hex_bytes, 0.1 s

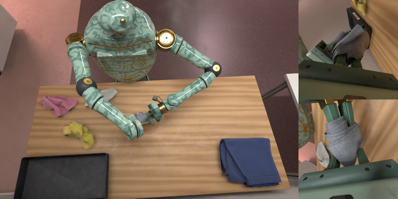R -78 915 220, -4 92 38, 48 35 -80, 39. L -49 900 225, -87 16 -47, 36 86 -37, 12. Base. Camera 1108, 0 93 36, 100 0 0

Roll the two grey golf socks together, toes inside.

800800800800800800A6D800800800800800800E27800800800
